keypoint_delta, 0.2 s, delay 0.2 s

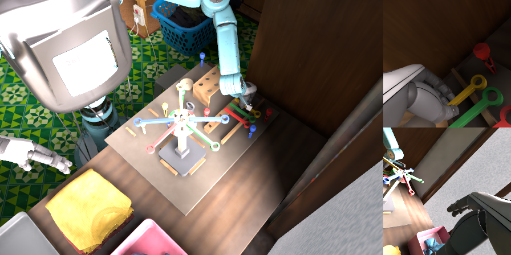R -327 638 285, 34 94 -4, 93 -34 -11, 96, tips 15 -12 123, 21 106 124, 4 106 125. L 225 945 696, 0 100 -1, -67 -1 -74, 8, tips 15 -35 125, 21 -58 126, 4 -58 126. Base. Camera 991, 1 85 53, 100 -2 0

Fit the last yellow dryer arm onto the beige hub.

R500500500m500500500 L500500500505500506495500494t501486496i499509497m500504498
